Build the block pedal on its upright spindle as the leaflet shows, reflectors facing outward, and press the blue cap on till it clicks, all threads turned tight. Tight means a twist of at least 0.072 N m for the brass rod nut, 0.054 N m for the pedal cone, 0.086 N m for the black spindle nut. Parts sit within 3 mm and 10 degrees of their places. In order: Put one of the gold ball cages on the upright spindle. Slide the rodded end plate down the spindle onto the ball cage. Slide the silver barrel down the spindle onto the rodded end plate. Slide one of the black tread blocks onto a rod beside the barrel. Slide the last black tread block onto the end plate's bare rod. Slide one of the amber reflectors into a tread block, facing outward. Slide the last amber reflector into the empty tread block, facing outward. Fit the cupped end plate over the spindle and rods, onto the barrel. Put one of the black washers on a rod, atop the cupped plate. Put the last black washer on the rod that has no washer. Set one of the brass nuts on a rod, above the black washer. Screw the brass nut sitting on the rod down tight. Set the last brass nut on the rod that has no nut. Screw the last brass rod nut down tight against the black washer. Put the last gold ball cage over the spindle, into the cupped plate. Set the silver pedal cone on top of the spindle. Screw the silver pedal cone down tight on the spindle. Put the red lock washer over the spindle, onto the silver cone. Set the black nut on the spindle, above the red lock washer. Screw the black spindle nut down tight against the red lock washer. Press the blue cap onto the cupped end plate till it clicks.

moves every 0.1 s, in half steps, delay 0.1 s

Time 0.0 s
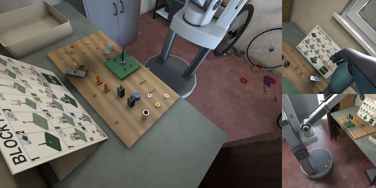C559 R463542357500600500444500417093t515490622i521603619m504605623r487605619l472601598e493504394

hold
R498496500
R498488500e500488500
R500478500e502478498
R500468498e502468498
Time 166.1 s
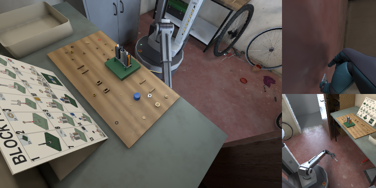C559 R554828397437565541447502415026t515516622i515579623m507537586r491531579l482532570e595778422

R515500489
R515500489
R515500491
R512500493
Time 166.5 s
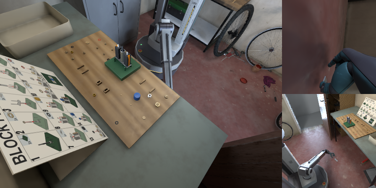C559 R557828395437565541447502415026t515516622i515579623m507537586r491531579l482532570e598778420

R509500493
R506500494
hold
R502500498
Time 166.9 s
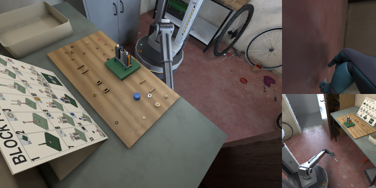C559 R559828394437565541447503415026t515516622i515579623m507537586r491531579l482532570e600778419

hold
hold
R498494502496500496500
R496490504493500491500
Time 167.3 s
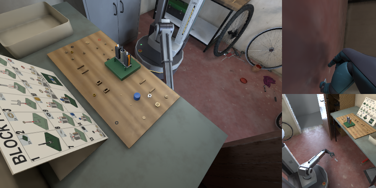C559 R559828394437566541447502415026t515516622i515579623m507537586r491531579l482532570e599778419

R490484507491500485500
R485482511487502481500
R481478513483502477500
R479476515482502473500
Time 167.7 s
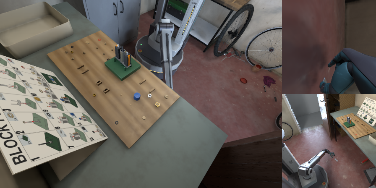C559 R557825395443574537447502415026t515516622i515579623m507537586r491531579l482532570e595773423

R473476518482502471500
R471480522480502471500
R469484522480502473500
R466486524480502471500
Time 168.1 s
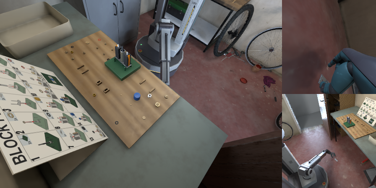C559 R552821399463589525446501416026t515516622i515579623m507537586r491531579l482532570e580761435

R464490524480502471500
R464494526480502471500
R466498526482502473500
R466498524482502475500
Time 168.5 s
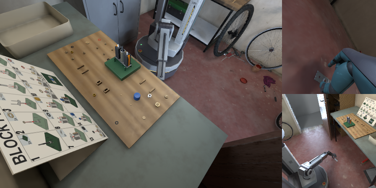C559 R545820404483598512445501417026t515516622i515579623m507537586r491531579l482532570e566757446

R471500520485502479500
R477500515489500483500
R483500511491500487500
R487498509493502491500
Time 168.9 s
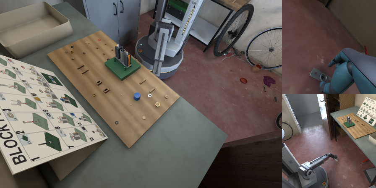C559 R540820407497600502444500417026t515516622i515579623m507537586r491531579l482532570e557757453

hold
hold
hold
Rt500499500i500501499
Rt500494501i500508499
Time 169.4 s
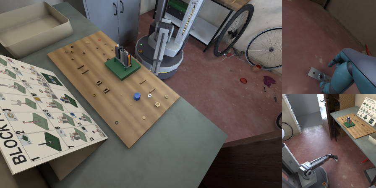C559 R539819408500600500444500417026t515516622i515579623m507537586r491531579l482532570e556757454

Rt500485502i500516498
Rt500478500i500521496
Rt501481499i501517496
Rt501487498
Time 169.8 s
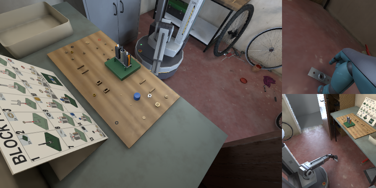C559 R539819408500600500444500417052t515499623i515597621m507537586r491531579l482532570e556757454

Rt500494499
hold
hold
R498502500500498500500t500505500i499497501
Rt500508500i499494502
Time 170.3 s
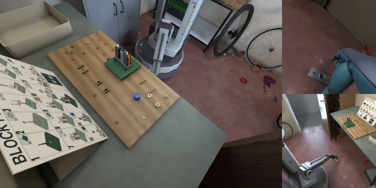C559 R539819408500600500444500417064t515490622i516603619m507537586r491531579l482532570e556757454

R498504500t500511500i499491502
R500504500500498500500t500510499i500490502
R498506500t500511494i500490497
R498506502498496500500t500511488i500491493
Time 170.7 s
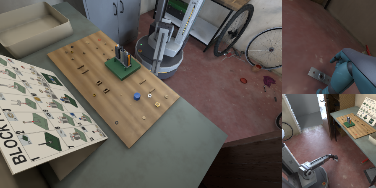C559 R539820408500600500445500416047t515502621i515592621m507537586r491531579l482532570e555757454

R498508502498496500500t500510487i500491488
R498508500498496500500t501509490i501491487
R496508500500496500500t502509493i502490490
R496510500500494500500t502510495i502490495
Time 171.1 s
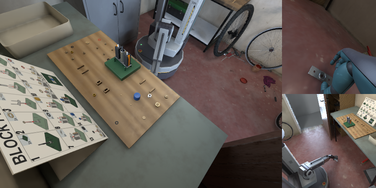C559 R539822408500600499447499415028t516515608i516580608m507537586r491531579l482532570e554759455

R498510500498494500500t500503499i500498499m500499499r500500498l501500500
R498510500498496500500t500501500i500499500m500500501r500500499
R496510502498496502500t500502499i500498500m500500501l500500501
R496510502498496502500t500503499i500496499m499500500r500500499l500500501
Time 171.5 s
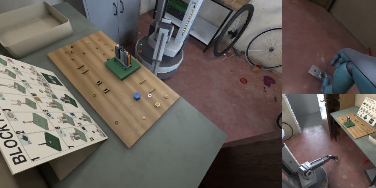C559 R538824408499600498450498413019t517521605i517575606m507536586r491531578l482532570e553761455

R498510502500496500500t500500499i500498500m499500500r500501500
R498510500500496500500t500499500i500499500r500501500
R496508500498496500500t500502499i500497499m500500499r500500498l501500499
R496506500498496500500t500501500i500499500m501500500r500499500l501500500
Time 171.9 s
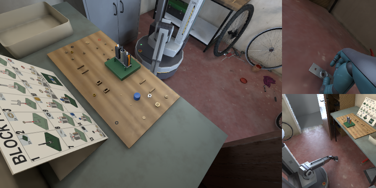C559 R537826408498600497453497412017t517522604i517572605m506536586r491532578l482532570e552763456

R498506500500496500500
R500504500
R500502502500498500500
R500502502
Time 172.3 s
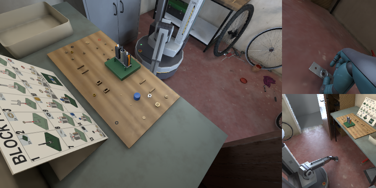C559 R537827408498600497455496411015t517524604i517571605m507536586r491531579l482532570e552764456

hold
hold
hold
R500508498
R500516498
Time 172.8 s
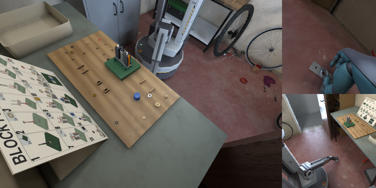C559 R537828408498600497456496410015t517524604i517571605m507536586r491531579l482532570e551765456

R500522498498502500500
R500522500
R500520500
R500514498
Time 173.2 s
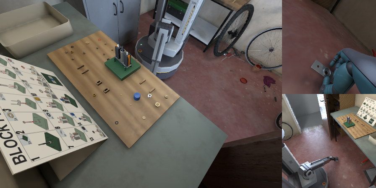C559 R537832408498600496455495411015t517524604i517571605m507536586r491531579l482532570e552769456

R500508500
hold
hold
R500502500
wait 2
Rt501500501
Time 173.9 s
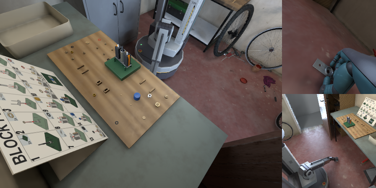C559 R537833408498600496455496411014t516524604i517571605m507536586r491531579l482532570e552770456

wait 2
R500504500
Rt501501500i500498500
R500502500t501505500i501495500
hold
Ri501495499
Ri501495499
Rt500499500i500499499r500500499
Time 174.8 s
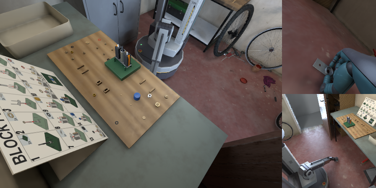C559 R537833408498600496455495411009t517527604i518567605m507536586r491531579l482532570e552770456

Rt500501499i500497498m500500499r500500498l500500499
Rt501504498i501495497m500498496r500499496l501499497
R500502500t501505498i501494497r500499496l502499496
Rt501506498i501493498m500498496r500499496
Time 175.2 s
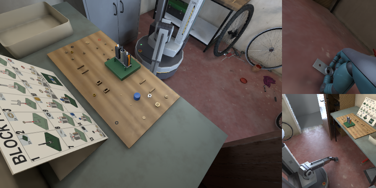C559 R537833408498600496455496411008t517527603i518566604m507535584r492531576l482531568e552770456

R500504500m500498496r500499496l502500496
Rm500498496r500499496l501499496
R500502500m500499496r500499496l501499496
Rm500499496r500499496l501499496
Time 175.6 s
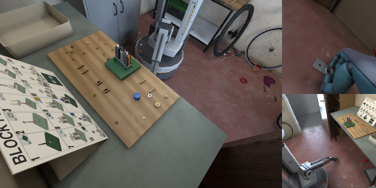C559 R537833408498600496455496411006t517528604i518566605m507533579r492530572l484530563e552770456

Rm500499496r500499496
Rm500499496r500499496
Rm500499496r500499496l500501499
R500500500
R500494500m500500497r500500496l500501499
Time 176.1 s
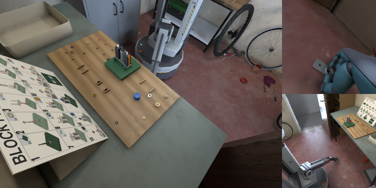C559 R537833408498600496455495411005t517528604i518566605m507531573r492528568l484530559e552770456

R498490500
R498484500
R500482500m500501498r500500497l500501499
R500480498
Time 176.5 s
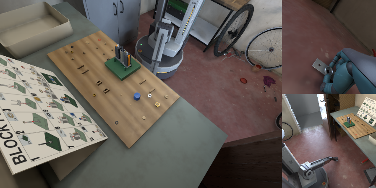C559 R537831408498600496455495411005t518528605i518565605m507531571r492528566l483531557e552767456

R500482498
R500490500
hold
hold
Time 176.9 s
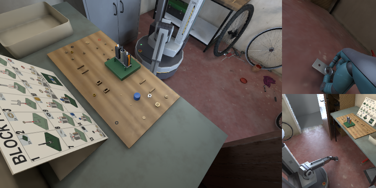C559 R537828408498600496455495411005t518528605i518565605m507532570r492528564l483531556e552765456

R488488501
R474476502500502500500
R466466504500504498500t499506496r500501498
R462462504500504498500
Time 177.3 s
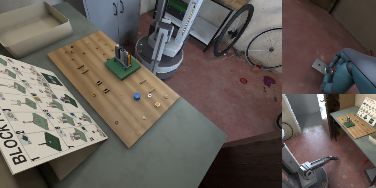C559 R534825408498600496454495411005t518528605i518565605m507532570r492528564l483531556e548762457

R460460505500504500500
R455456507500506500500
R453450509500506498500
R449448509500506498500
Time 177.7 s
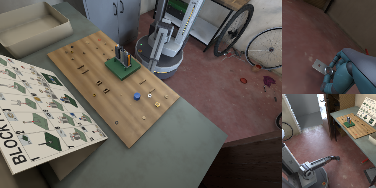C559 R525816409499600496451496413005t517528605i518565605m507532570r492529563l483531556e541753458

R447444511500506498500
R447442515500506498500
R449440517500506500500
R447438519500506500500
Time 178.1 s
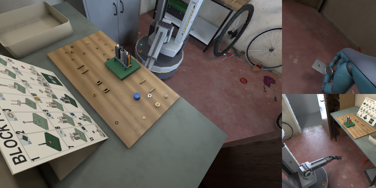C559 R514804412501600496447497415005t517528605i518565605m507532570r492529563l483531556e533743461

R446436523500506498500
R448434525500506498500
R448432527500506498500
R450432527500508498500
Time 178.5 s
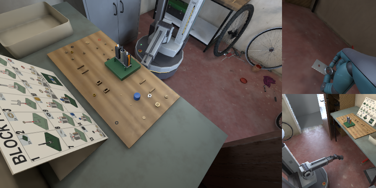C559 R503790417502600496443497418005t517528605i518565605m507532570r492529563l483531556e524731465

R454434529500508500500
R458436531500506500500
R460438533500506498500
R462440534500506498500
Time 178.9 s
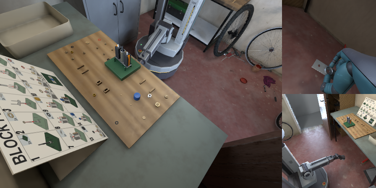C559 R494778422502600495440498420005t517528604i518565605m507532570r492529563l483531556e520722470

R464440536500506498500
R468444536500506498500
R472446534500506498500
R476450535502506500500
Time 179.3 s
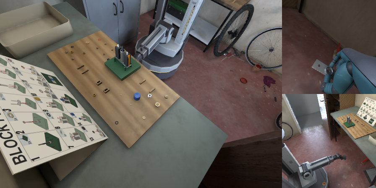C559 R486764431504600495436498423005t517528604i518565605m507532570r492529563l483531556e513709477

R480454533502506500500
R480458531500506498500
R482462529500504498500
R486466527500504498500
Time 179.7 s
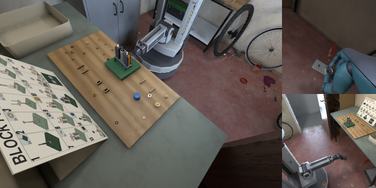C559 R482754438505600495433499426005t517528604i518565605m507532570r492529563l483531556e511701483

R488470523
R491476519500504500500
R493486514
hold
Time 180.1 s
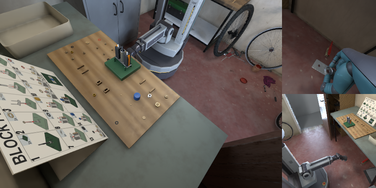C559 R480748442505600494431499428005t517528604i518565605m507532570r492529563l483531556e510697487

hold
hold
R500498498
R500494498
R500488500e498486500
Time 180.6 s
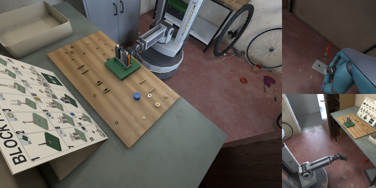C559 R480747442505600495431499428005t517528604i518565605m507532570r492529563l483531556e510697486

R500482500
R498474500e498474500
R498468500e498466500
R500460500e498458500
